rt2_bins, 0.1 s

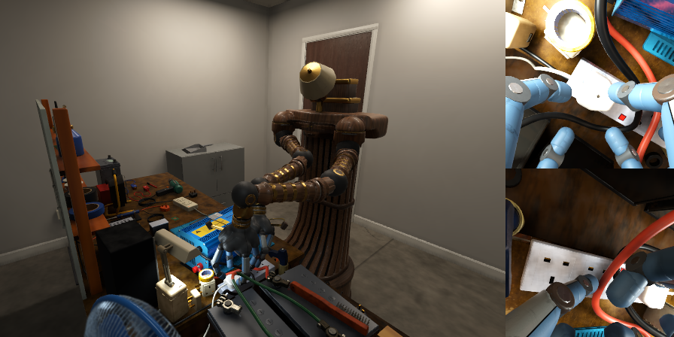R 813 343 54, 30 31 -90, 89 -43 15, 14, tips 0 0 179, 34 0 132, 0 34 132, -34 0 132. L 928 366 87, 9 -9 -99, -23 -97 7, 62, tips 0 41 179, 41 0 179, 0 -40 179, -41 0 179. Camera 1348 966 663, -61 -74 -28, -77 64 0

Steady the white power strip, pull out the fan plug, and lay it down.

0 128 129 123 128 128 128 236 128 128 128 128 128 128 128 128 128 128 128 128 127 125 126 128 128 128 174 128 128 128 128 128 128 128 128 128 128 128 128
